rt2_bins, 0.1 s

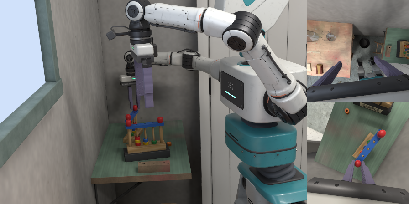R 388 -686 141, 0 1 -100, 100 9 0, 24. L 473 121 415, 0 0 -100, 0 -100 0, 128. Base. Camera 674 1291 750, -18 -94 -28, -98 21 -6

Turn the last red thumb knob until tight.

0 128 128 128 128 128 85 254 128 128 128 128 128 128 0 128 128 128
